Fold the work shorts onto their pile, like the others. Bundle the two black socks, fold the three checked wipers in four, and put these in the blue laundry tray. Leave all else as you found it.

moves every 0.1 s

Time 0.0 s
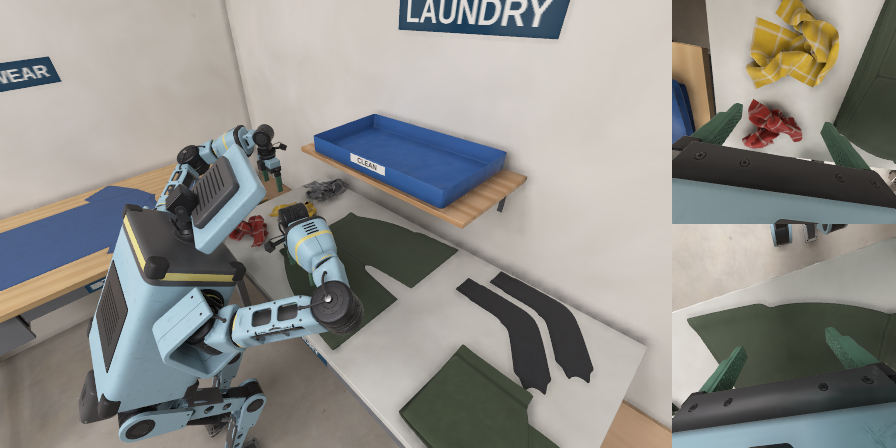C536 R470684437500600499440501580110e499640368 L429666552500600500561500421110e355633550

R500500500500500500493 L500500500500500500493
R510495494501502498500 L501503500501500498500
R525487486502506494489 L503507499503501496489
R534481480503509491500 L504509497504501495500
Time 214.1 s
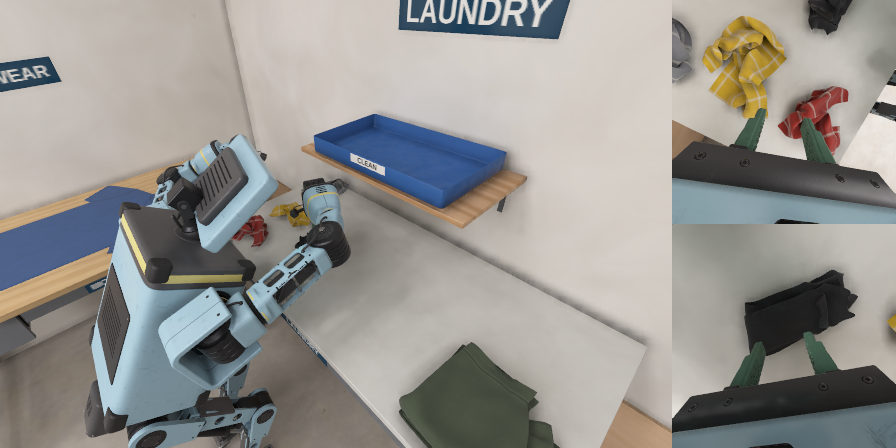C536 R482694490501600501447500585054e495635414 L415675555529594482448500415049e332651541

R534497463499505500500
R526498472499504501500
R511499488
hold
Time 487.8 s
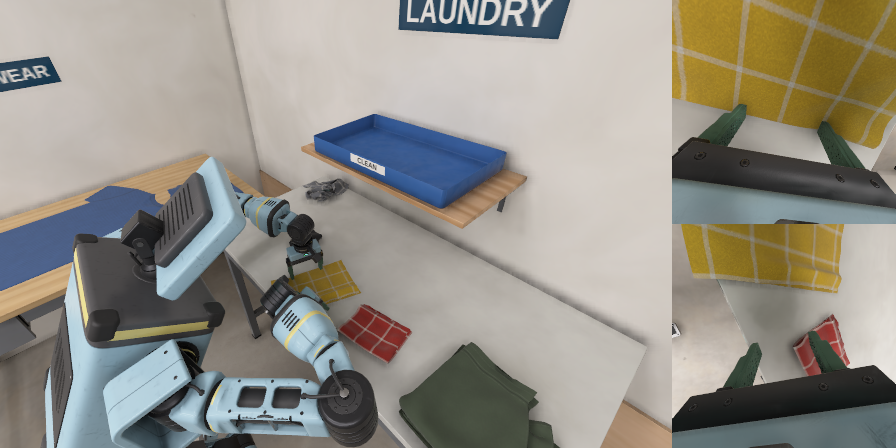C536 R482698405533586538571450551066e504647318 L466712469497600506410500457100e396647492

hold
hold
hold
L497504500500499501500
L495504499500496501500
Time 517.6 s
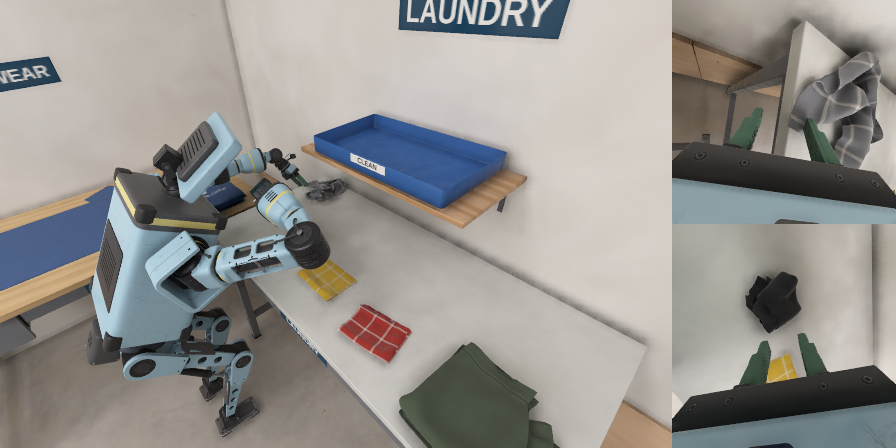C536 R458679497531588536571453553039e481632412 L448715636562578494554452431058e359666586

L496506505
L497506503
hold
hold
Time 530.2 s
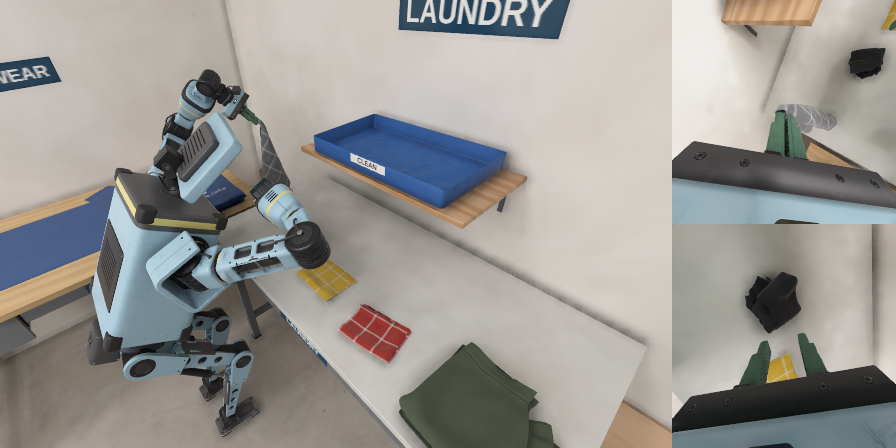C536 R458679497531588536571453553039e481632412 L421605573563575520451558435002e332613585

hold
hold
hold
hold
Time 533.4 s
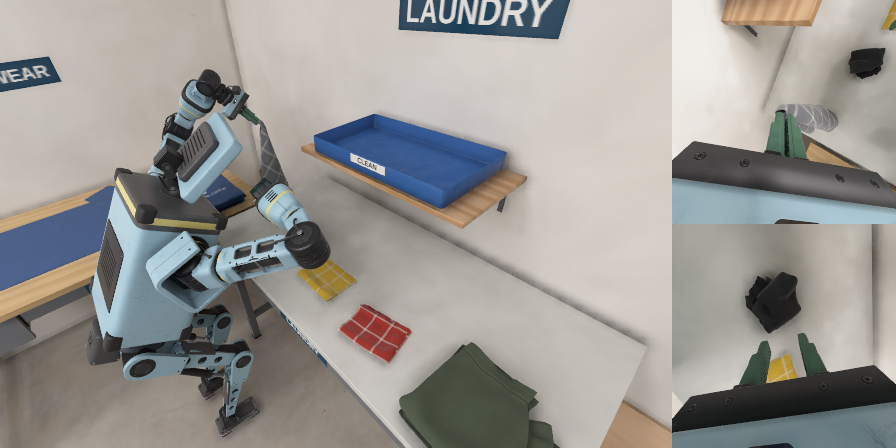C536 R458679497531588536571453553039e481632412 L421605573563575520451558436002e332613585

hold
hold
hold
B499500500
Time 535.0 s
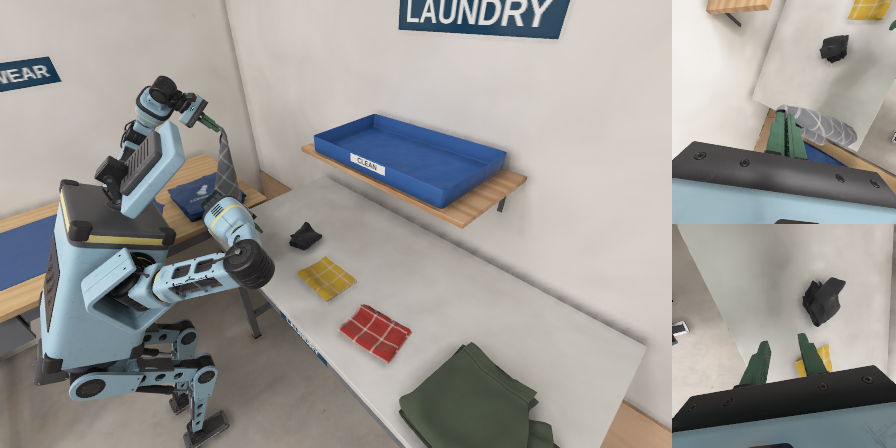C536 R424679481531588536571453553039e447632396 L387605557563575520451558435002e298613570

hold
hold
hold
hold
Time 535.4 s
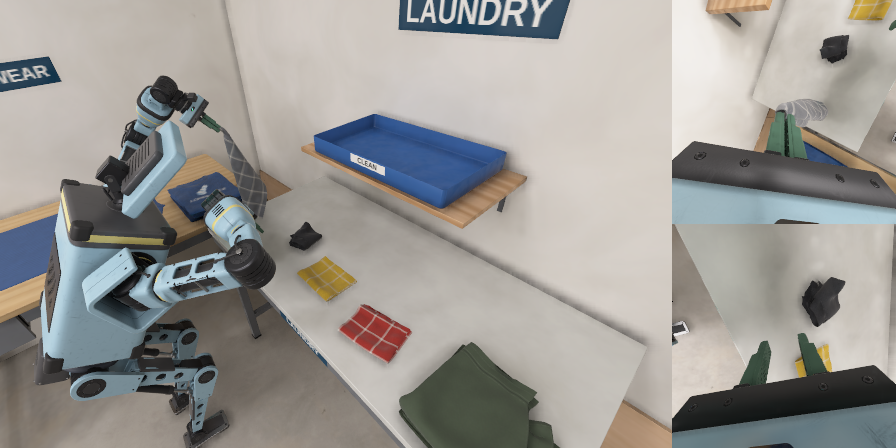C536 R424679481531588536571453553039e447632396 L387605557563575520451558436002e298613570

hold
hold
R498498505504501505503 L501499500502503501500
R496497510507501509500 L503499501505505502500
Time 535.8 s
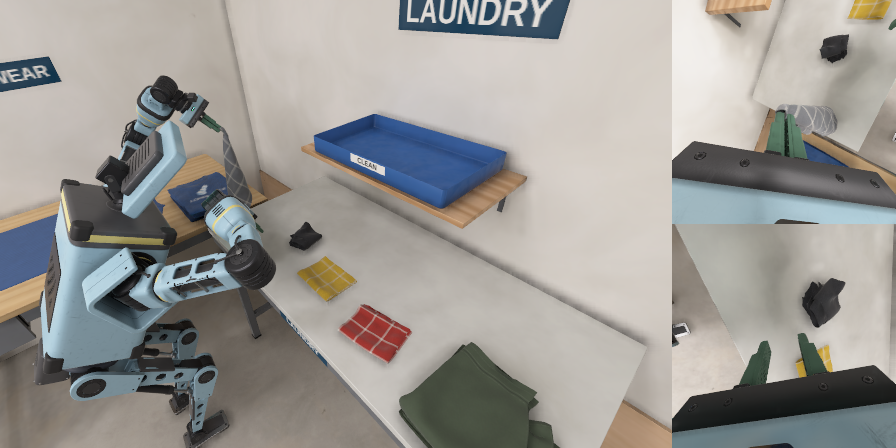C536 R424679482529588538572454551041e447633395 L387605557563575519449559437002e299613570

R496497512508501511500 L504499501506506503500
R495496513509501511500 L503499500505506503500
R495496512509502511500 L502499500505507502500
R495496512509502511500 L502499501505507502500
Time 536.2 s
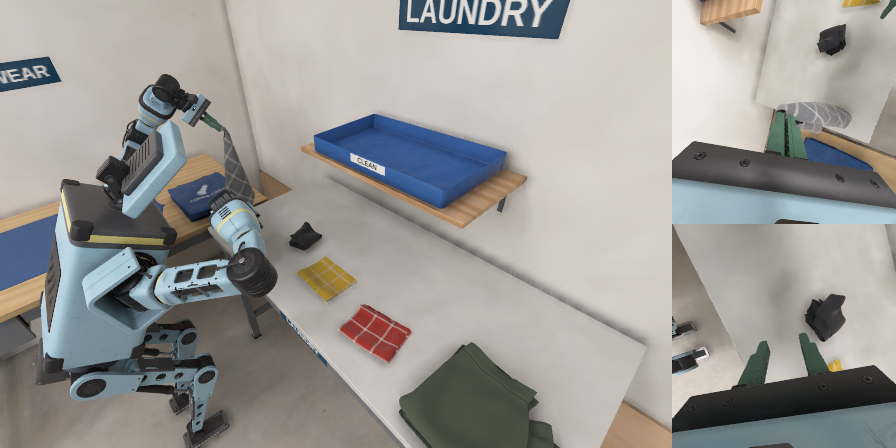C536 R422677487516586549580460544042e448637393 L388604557562576520441562447002e300613569

R495496512509501511503 L503499502505506503500
R496495512509501511500 L504499501505506503500
R496495512509502511500 L503499500506506502500
R495496512509502511500e500506495 L502499501506506502500
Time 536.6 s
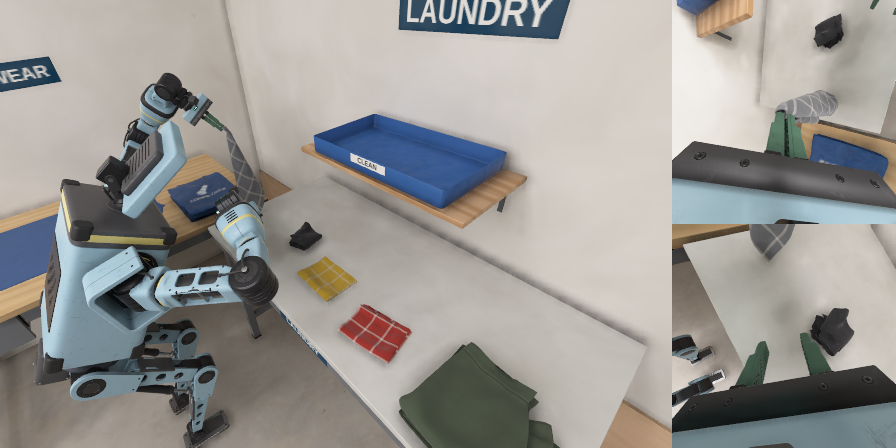C536 R421676492505581558587467538045e448642390 L390604557561577520435563457002e302612568

R495495512509501511500 L502499501505506503500
R496494511509501511500 L503499501505506503500
R497495511509501511503 L504499501505507502500
R496495512509501511500 L503499501505507502500
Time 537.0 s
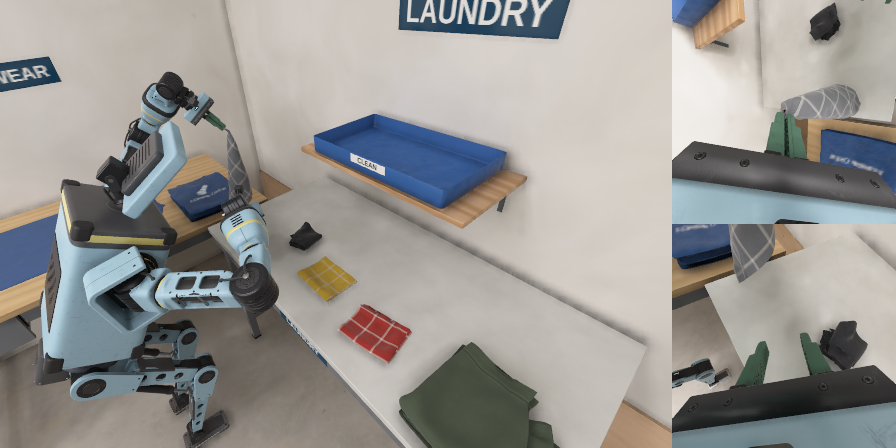C536 R419673498493571570593479531048e449645388 L391603558560577520429563470002e304612567

R496495512508502511500 L503499501506506503500
R496494512508502511500 L503498501506506503500
R496494511509501510500 L503498501505506502500
R496495511509501510500 L503499501505506502500
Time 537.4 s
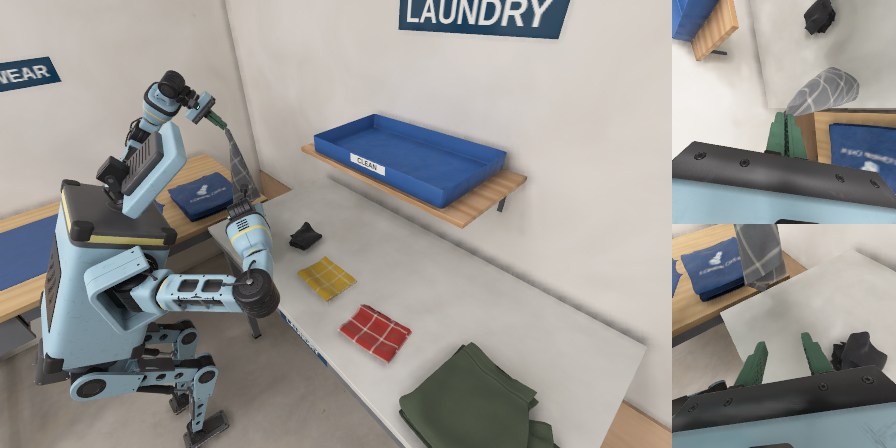C536 R417671503485561578596489527048e449650388 L392603558559578521424562481002e306611567

R497495511509502511503 L503499501505506503500
R497495511508502511500 L503499501505506503500e501495497
R498496506505501506500 L502499500503504501500
R499498502
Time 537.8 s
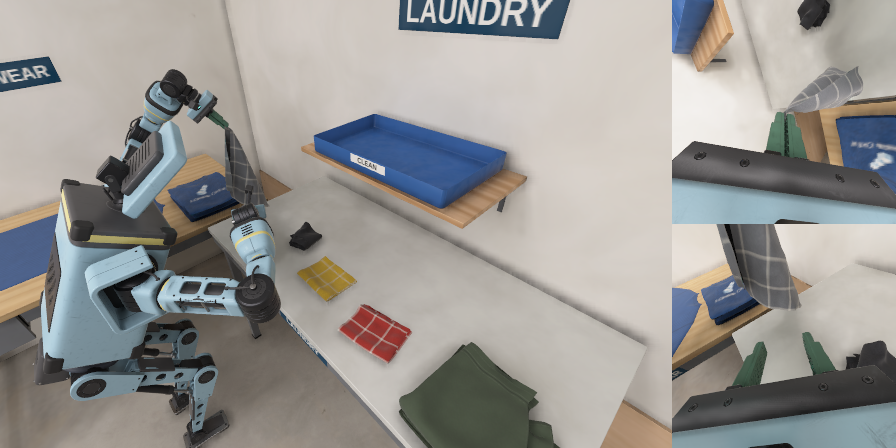C536 R416669507479547585597500524051e449654388 L394602559558579522421561492002e307610566

hold
hold
hold
hold
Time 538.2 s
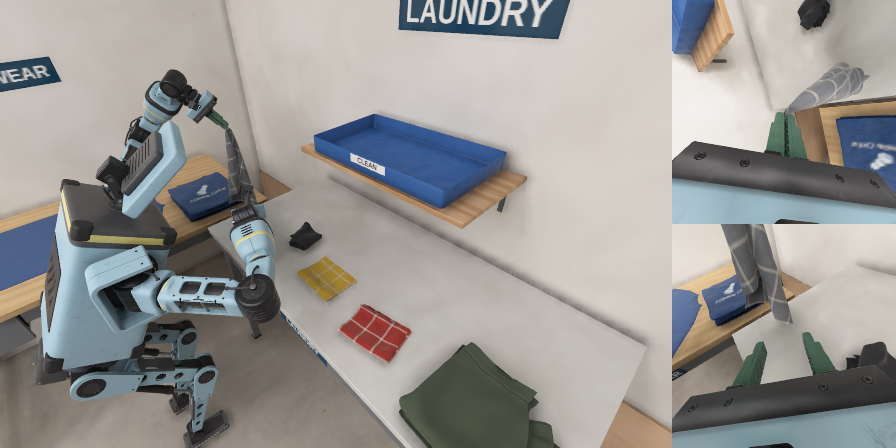C536 R416669507479547586597500524051e449654388 L393602559558578521421561492002e306610566

hold
hold
hold
hold
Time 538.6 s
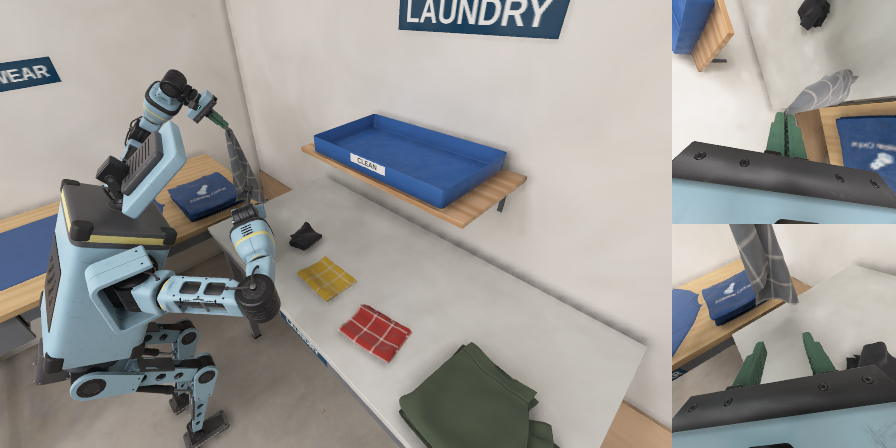C536 R416669507479547586597500524051e449654388 L393602559558578521421561492002e306610566

hold
hold
hold
hold
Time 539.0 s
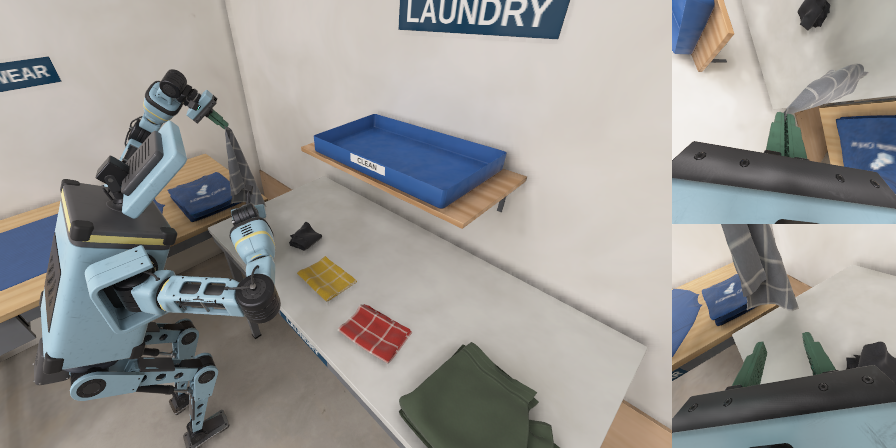C536 R416669507479547586597500524051e449654388 L393602559558578521421561492002e306610566

hold
hold
hold
hold
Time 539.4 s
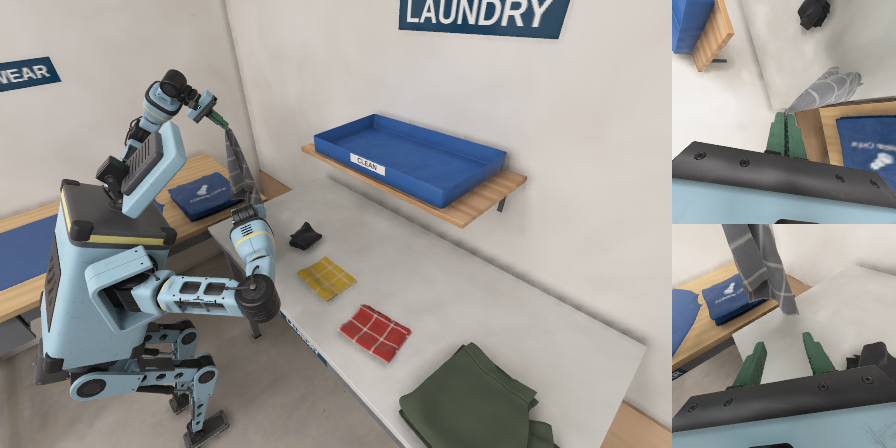C536 R416669507479547586597500524051e449654388 L393602559558578521421561492002e306610566

hold
hold
hold
hold
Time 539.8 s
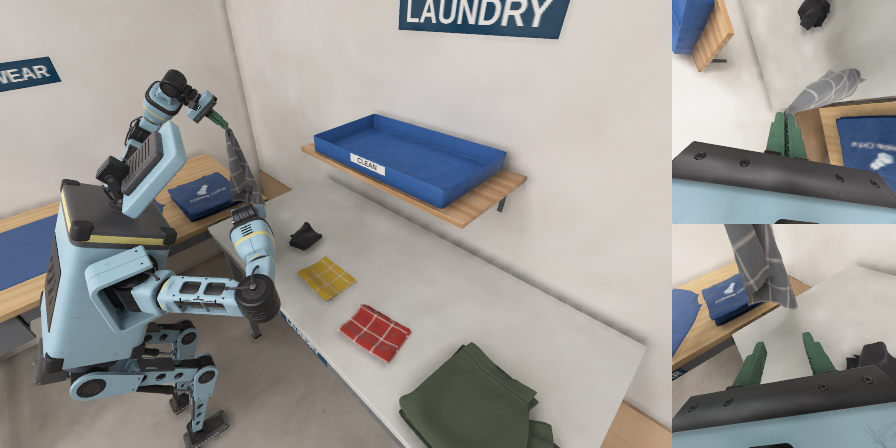C536 R416669507479547586597500524051e449654388 L393602559558578521421561492002e306610566

hold
hold
hold
hold
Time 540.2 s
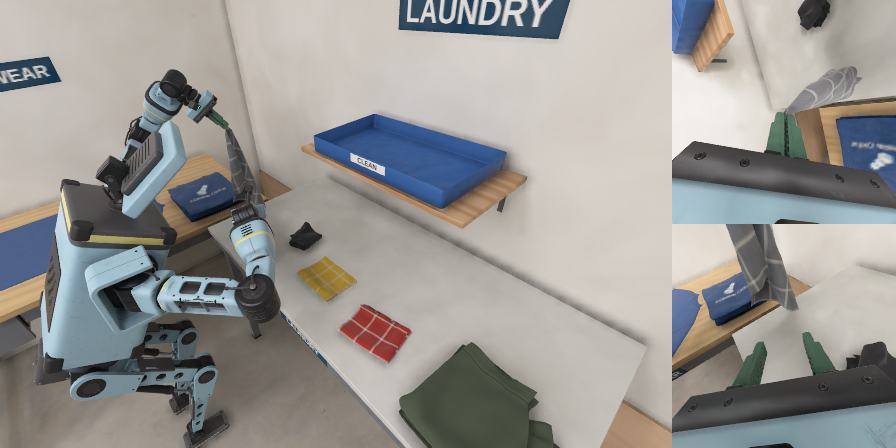C536 R416669507479547586597500524051e449654388 L393602559558578521421561492002e306610566

hold
hold
hold
hold
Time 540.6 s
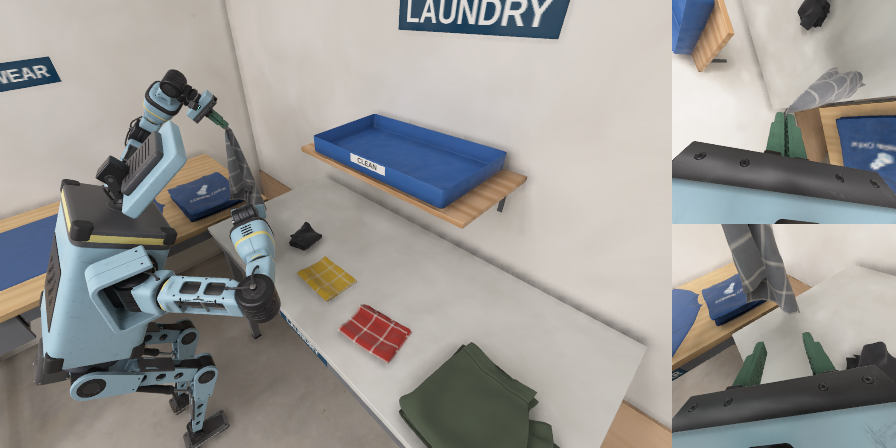C536 R416669507479547586597500524051e449654388 L393602559558578521421561492002e306610566

hold
hold
hold
hold
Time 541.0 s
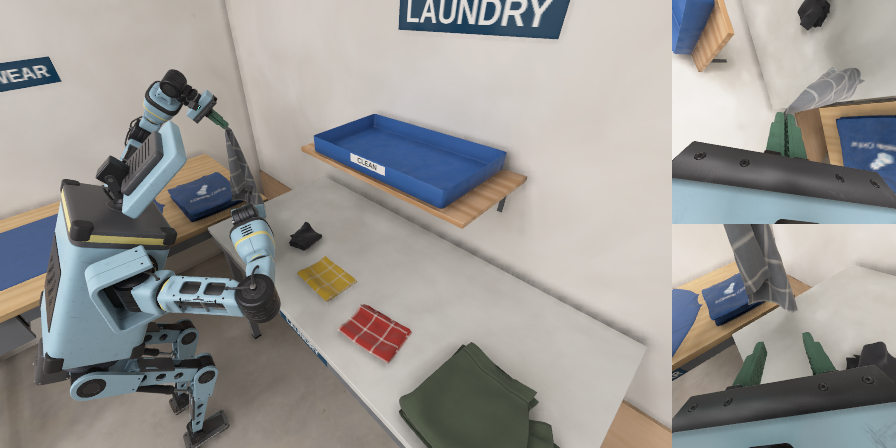C536 R416669507479547586597500524051e449654388 L393602559558578521421561492002e306610566

hold
hold
hold
hold
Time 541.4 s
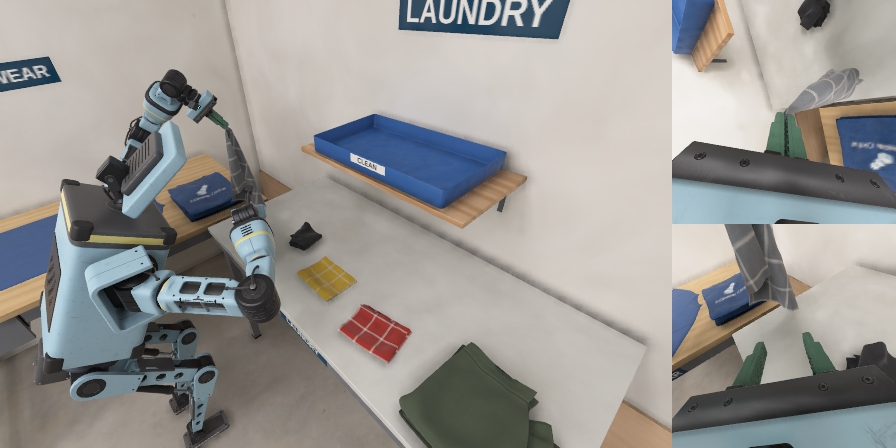C536 R416669507479547586597500524051e449654388 L393602559558578521421561492002e306610566

hold
hold
hold
hold
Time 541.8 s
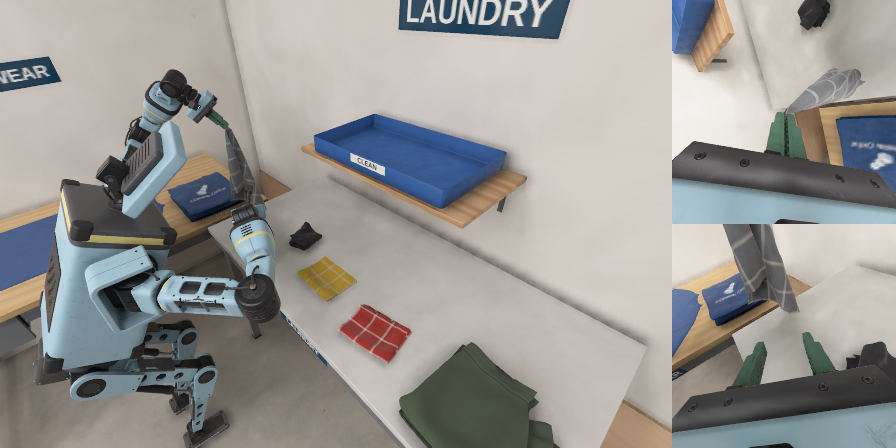C536 R416669507479547586597500524051e449654388 L393602559558578521421561492002e306610566

hold
hold
hold
hold
